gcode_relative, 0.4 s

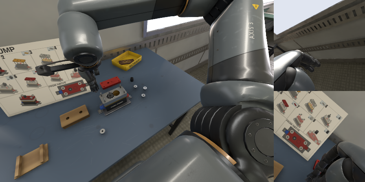R 460 -43 1003, 0 1 -100, 100 -5 0, 0, tips 17 38 123, 24 54 124, 6 56 125, -13 42 57. L 312 567 1011, 0 1 -100, -70 -71 -1, 96, tips 17 13 122, 29 -106 123, 6 -107 125, -18 -107 121. Base. Camera 117 -40 1285, 57 -35 -74, -52 -85 0

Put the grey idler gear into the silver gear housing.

T1 G91 G1 X-8.2 Y-66.0 Z-2.6 A0.0 B0.2 C-1.0 S0.0
